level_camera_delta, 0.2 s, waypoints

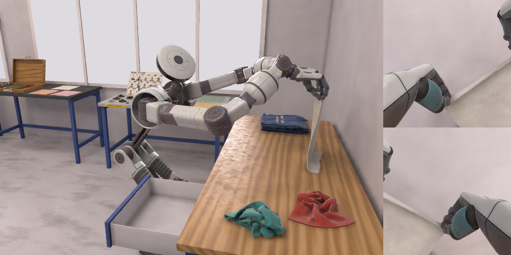R 664 357 1605, 45 89 -13, 86 -46 -23, 0, tips 20 51 153, 31 60 154, 6 64 155. L 728 370 1843, 45 89 -12, -86 46 22, 0, tips 19 -53 151, 26 -65 153, 4 -68 154. Base. Camera 1587, 0 31 95, 100 0 0

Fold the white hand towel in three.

R478519505501500503500t506533485i497480490m501489494 L479519505501500503500t506472487i503518492m502511495 B500500500
